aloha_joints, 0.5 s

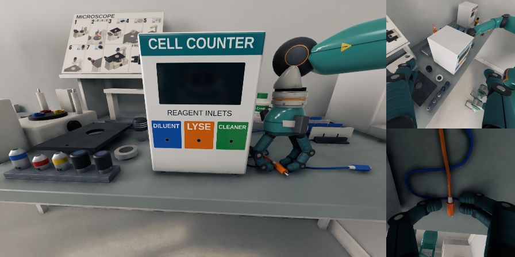R joints 88 59 -70 103 -96 86 -38, 474 -178 0, -8 -2 -100, 20 -98 1, 28, tips 0 -23 129, 12 22 130, -12 22 131. L joints 15 94 57 119 -51 75 -97, 381 260 415, 46 -67 -58, -82 -57 0, 126, tips 0 75 145, 12 -74 147, -12 -74 147. Torso joints 408. Base. Camera 192 4 198, 94 5 -33, 5 -100 0
[0.260, 1.641, 1.003, 2.082, -0.894, 1.307, -1.694, 1.00, 0.000, 0.075, 0.145, 0.012, -0.074, 0.147, -0.012, -0.074, 0.147, 1.539, 1.035, -1.229, 1.799, -1.675, 1.495, -0.666, 0.22, 0.000, -0.023, 0.129, 0.012, 0.022, 0.130, -0.012, 0.022, 0.131, 0.408, 0.000, 0.000, 0.000]

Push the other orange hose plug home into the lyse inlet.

[0.261, 1.642, 1.003, 2.081, -0.894, 1.307, -1.694, 1.00, 0.000, 0.075, 0.145, 0.012, -0.074, 0.147, -0.012, -0.074, 0.147, 1.540, 1.036, -1.227, 1.799, -1.671, 1.497, -0.668, 0.16, 0.000, -0.019, 0.129, 0.012, 0.018, 0.131, -0.012, 0.017, 0.131, 0.408, 0.000, 0.000, 0.000]
